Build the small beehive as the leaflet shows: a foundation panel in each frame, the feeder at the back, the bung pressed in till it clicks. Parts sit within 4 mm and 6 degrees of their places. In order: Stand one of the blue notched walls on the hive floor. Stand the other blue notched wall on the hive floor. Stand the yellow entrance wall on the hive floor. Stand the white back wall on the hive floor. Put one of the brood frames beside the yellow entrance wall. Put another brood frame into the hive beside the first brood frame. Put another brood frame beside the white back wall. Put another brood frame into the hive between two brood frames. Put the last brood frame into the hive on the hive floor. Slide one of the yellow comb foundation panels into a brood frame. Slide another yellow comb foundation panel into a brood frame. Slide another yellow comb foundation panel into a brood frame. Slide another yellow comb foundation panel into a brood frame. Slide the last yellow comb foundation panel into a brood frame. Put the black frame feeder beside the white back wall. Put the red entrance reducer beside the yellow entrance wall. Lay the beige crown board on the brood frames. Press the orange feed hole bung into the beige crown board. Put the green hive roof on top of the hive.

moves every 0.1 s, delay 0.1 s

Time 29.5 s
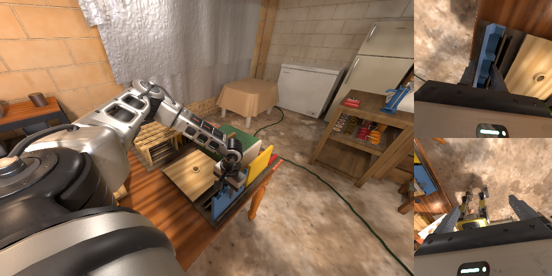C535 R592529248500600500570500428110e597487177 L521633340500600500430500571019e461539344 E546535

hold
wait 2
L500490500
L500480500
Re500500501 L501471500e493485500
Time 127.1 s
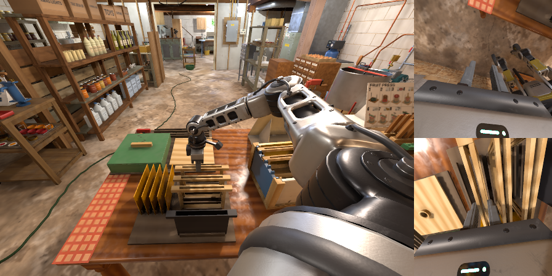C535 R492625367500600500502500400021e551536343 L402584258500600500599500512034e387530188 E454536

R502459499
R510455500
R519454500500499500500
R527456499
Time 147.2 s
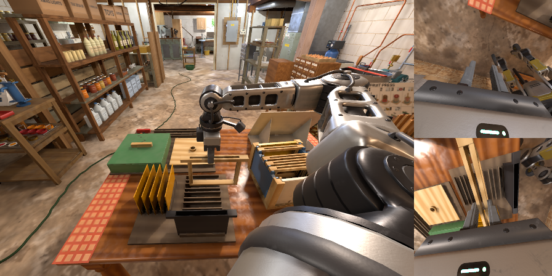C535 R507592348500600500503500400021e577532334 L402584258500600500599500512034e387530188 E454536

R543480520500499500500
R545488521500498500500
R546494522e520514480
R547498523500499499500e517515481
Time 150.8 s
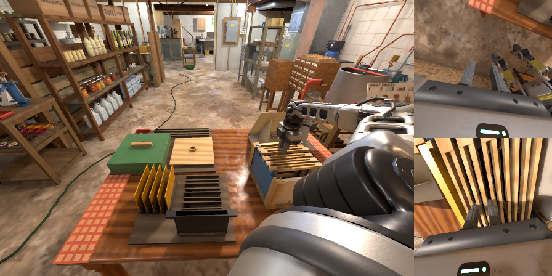C535 R590619387500600500512500401021e595542319 L402584258500600500599500512034e387530188 E454536

hold
R500500500500500500510
R500500500500500500509
hold
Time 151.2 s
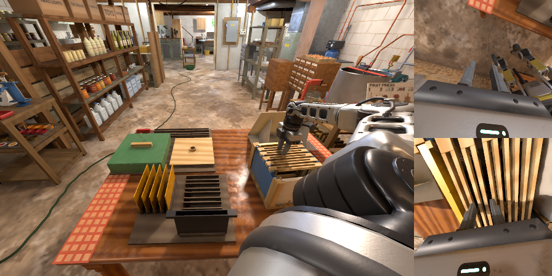C535 R590619388500600500512500401031e595542319 L402584258500600500599500512034e387530188 E454536

hold
R499498500
R494489498500498500500
R487481496500495500488
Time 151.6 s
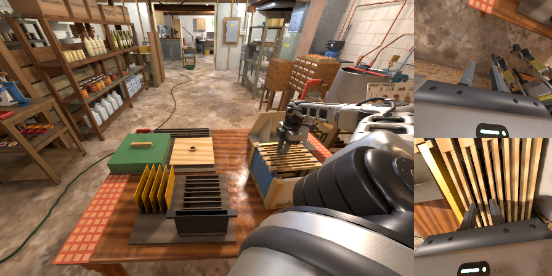C535 R590619387500600500512500401030e595542319 L402584258500600500599500512034e387530188 E454536

R471486492500490500500
R455497488500485500500
R447502486500483500500
R446503485499483500500
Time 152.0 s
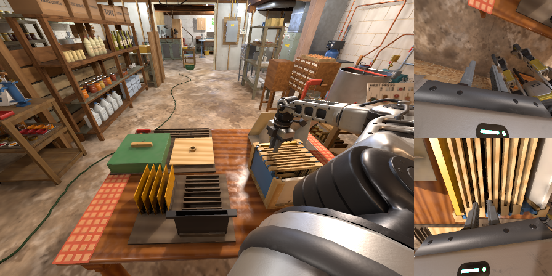C535 R575614383500600500529500404018e597542316 L402584258500600500599500512034e387530188 E454536

R447503485499482500500
R447503485500482500500
R446503485500483501500
R447502485500483501500
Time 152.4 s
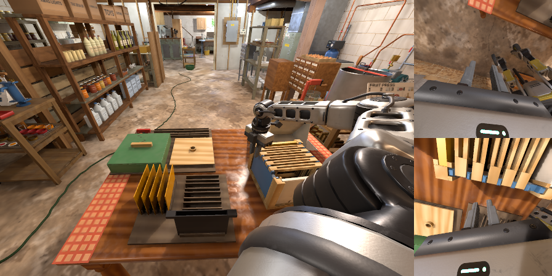C535 R551616377500600500554500416018e593540321 L402584258500600500599500512034e387530188 E454536

R447502485500482500500
R447503485499482500500
R446503485499483500500
R447502486500483501500
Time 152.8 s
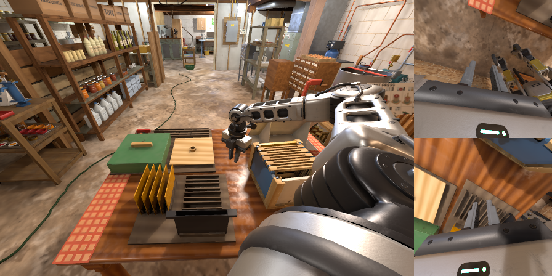C535 R527617370501600500574499433018e584537329 L402584258500600500599500512034e387530188 E454536

R447502485500482501500
R447503485500482500500
R447503485500483500500
R447502486500483501500e455497515
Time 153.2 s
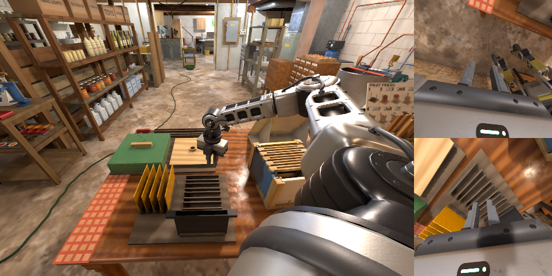C535 R504618363501600500590499456018e568535339 L402584258500600500599500512034e387530188 E454536

R447502486500483501500e453496512
R447502486500483500500
R448502486500483500500
R450502486500483501500
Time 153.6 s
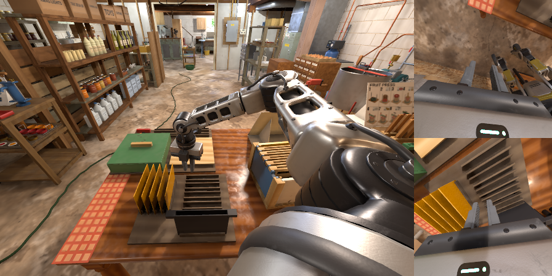C535 R480619357501600500598499480018e547533344 L402583258500600500599500512034e387530188 E454536

R458503488500485501500
R466502491500489501500
R479504494500493500500
R489505497
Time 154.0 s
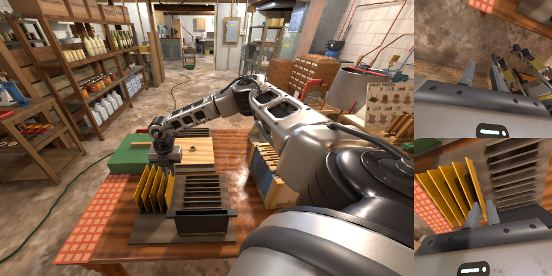C535 R463620352500600500600500500018e530535344 L402583258500600500599500512034e387530188 E454536

R496504499
hold
hold
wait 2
R500508501500499500500
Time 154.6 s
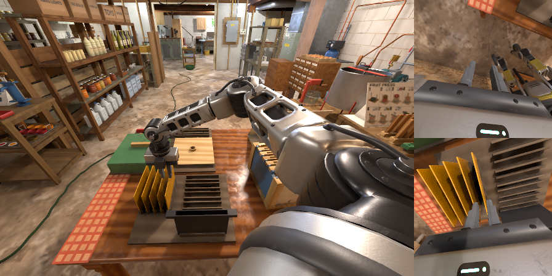C535 R462621351500600500600500502018e527537344 L402583258500600500599500512034e387530188 E454536

R500516501
R501518500
R500516500
R500511500
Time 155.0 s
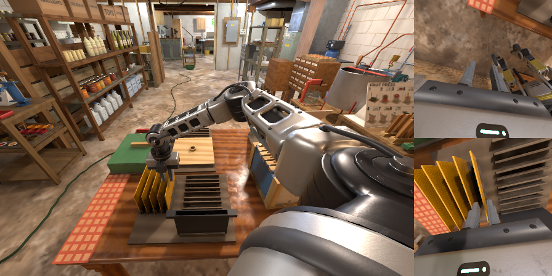C535 R462627352500600500600500503018e525539343 L402583258500600500599500512034e387530188 E454536

R500507500
R500504500
hold
R500500500
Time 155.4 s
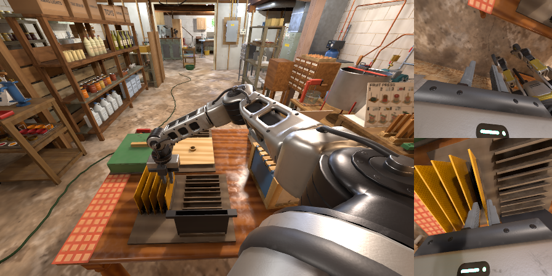C535 R462630352500600500600500503018e524541343 L402583258500600500599500512034e387530188 E454536

R500500500500500501482
hold
hold
hold
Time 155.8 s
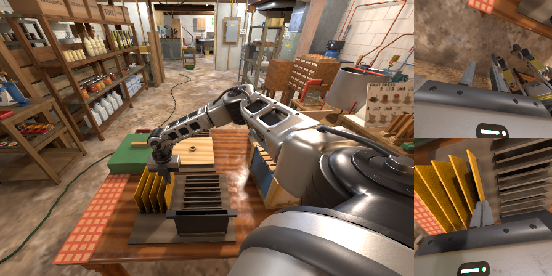C535 R462630352499600500600501503002e525541343 L402583258500600500599500512034e387530188 E454536

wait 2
R500488500
R500475500e503484502
R500467500
R502464500500501499500
R511461504500504499500
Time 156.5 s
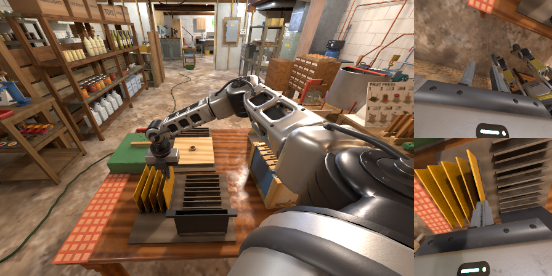C535 R462621352499600500600501503002e527535344 L402583258500600500599500512034e387530188 E454536

R523460509500508500500
R535465512500512500500
R544472515500514499500
R548477516501516499500
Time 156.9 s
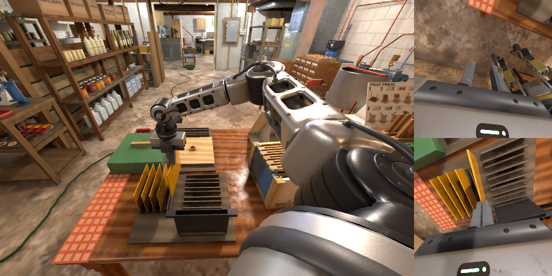C535 R471604355499600500600501491002e539528344 L402583258500600500599500512034e387530188 E454536

R549480517501516500500e547494492
R550482517500516499500
R550485517500517499500
R551488518500517499500
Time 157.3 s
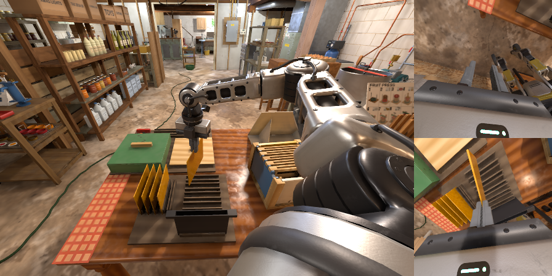C535 R492596362500600501595500467002e560527341 L402584258500600500599500512034e387530188 E454536

R551489518501517499500
R552490518501517499500
R552491518500518499500
R552491518500518499500
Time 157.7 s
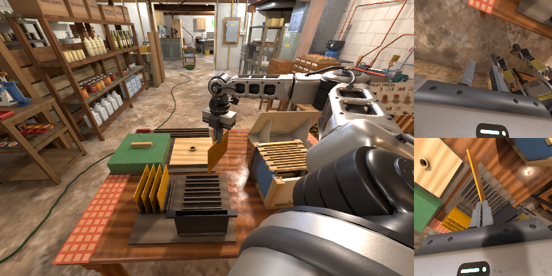C535 R515591370501600502583500444002e577531334 L402584258500600500599500512034e387530188 E454536

R552491518501517499500
R552490518501517499500
R552490518501517499500
R552492518500517499500
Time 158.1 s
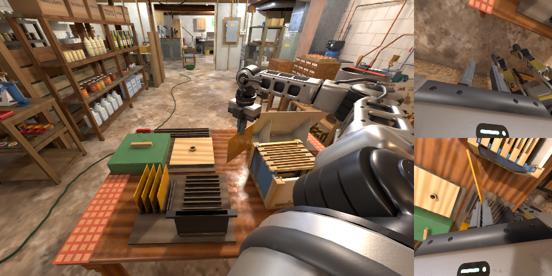C535 R538586378502600502565500424002e588536326 L402584258500600500599500512034e387530188 E454536

R552493518500517499500
R552496518501518499500
R552499518501518499500e503506495
R551502517500517499500
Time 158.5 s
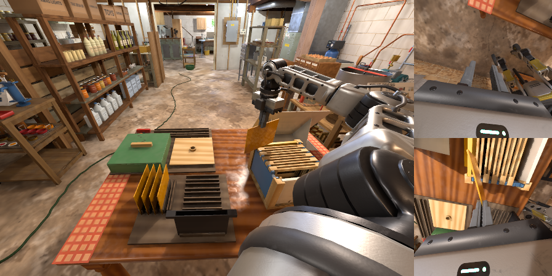C535 R561583386503600502542500409002e592538322 L402584258500600500599500512034e387530188 E454536

R549503517500516499500
R542503515501514498500
R533503512501511498500
R521505508501507499500
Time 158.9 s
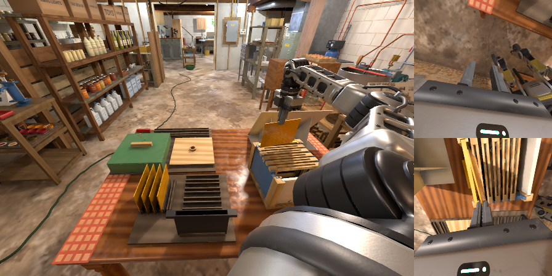C535 R583584393504600500519500402002e592538322 L402583258500600500599500512034e387530188 E454536

R510506505
R503504502
hold
hold
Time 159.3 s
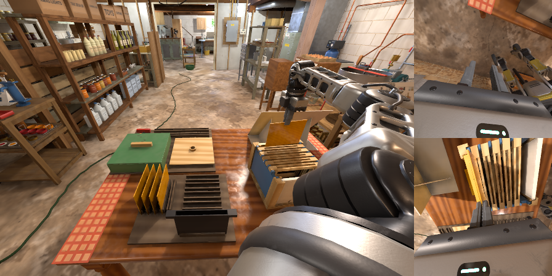C535 R589586395505600501512500401002e591538323 L402583258500600500599500512034e387530188 E454536

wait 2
R501502500500501500500
R501505500
R501506500
R500506500
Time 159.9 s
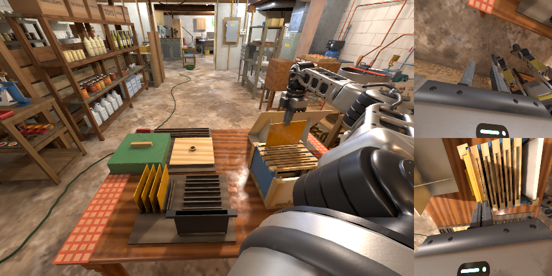C535 R589587395505600501512500401002e591538323 L402583258500600500599500512034e387530188 E454536

R499506500
R497506499
R498505499
R500506500
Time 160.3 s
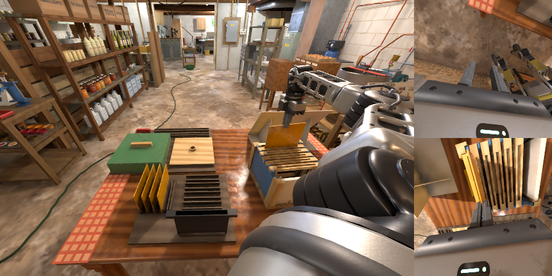C535 R588590395505600501512500401002e591538323 L402583258500600500599500512034e387530188 E454536

R503512501499500502500
R505520501499500504500
R505528501500500504500
R504534500
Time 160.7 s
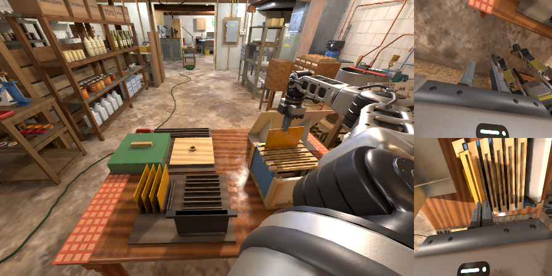C535 R589596395502600500512500401002e591538323 L402583258500600500599500512034e387530188 E454536

R502535500
R500532500
R500525500
R500518500
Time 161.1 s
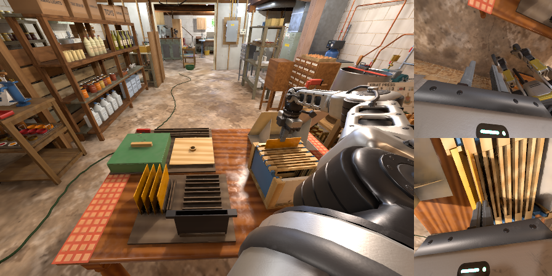C535 R590611395500600500512500401002e588538325 L402583258500600500599500512034e387530188 E454536

R500512500
R499509500
R499507500
R500506500
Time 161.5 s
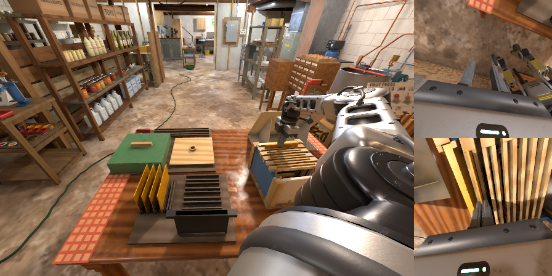C535 R590617395500600500512500401002e586538327 L402583258500600500599500512034e387530188 E454536

R500504500
hold
hold
hold
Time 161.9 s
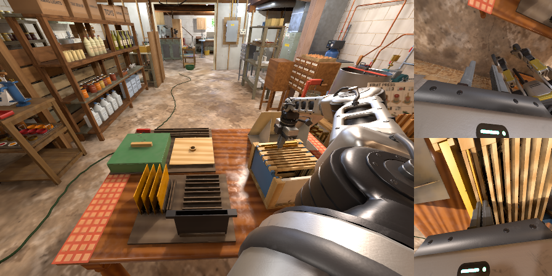C535 R590619395500600500512500401002e585538328 L402583258500600500599500512034e387530188 E454536

R500500500500500500516
hold
hold
hold
R497494500
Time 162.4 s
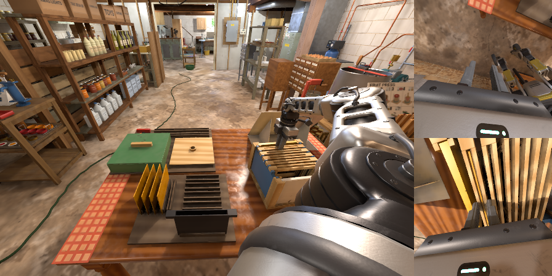C535 R590619395500600500511500401018e585538328 L402583258500600500599500512034e387530188 E454536

R493483498500498500500
R480482494500495501500
R463491489500491500500
R452500487500487500500
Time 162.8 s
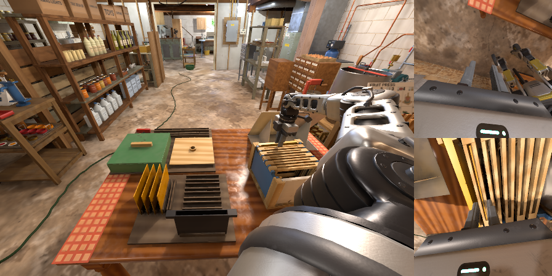C535 R586614394500600500515500401018e589538325 L402583258500600500599500512034e387530188 E454536

R449502486500486500500
R448502485499486500500
R448502485499486500500
R448503486500486501500
